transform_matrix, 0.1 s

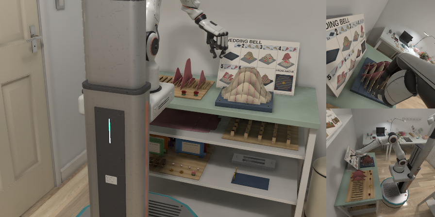R 613 -211 971, 0 -9 -100, -10 -99 9, 1, tips 21 50 176, 22 83 178, 9 62 105, -14 57 94, -31 55 84. Base. Camera -1278 -541 1372, 89 29 -35, 32 -95 2
matrix: 0.995 -0.102 0.003 0.613 -0.101 -0.990 -0.094 -0.211 0.012 0.093 -0.996 0.971; gripper: 0.001; thumb: 0.021 0.050 0.176; index: 0.022 0.083 0.178; middle: 0.009 0.062 0.105; ring: -0.014 0.057 0.094; little: -0.031 0.055 0.084
base: 0.000 0.000 0.000

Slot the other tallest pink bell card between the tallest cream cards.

matrix: 0.994 -0.107 0.000 0.635 -0.107 -0.991 -0.077 -0.153 0.009 0.076 -0.997 0.969; gripper: 0.002; little: -0.030 0.055 0.084
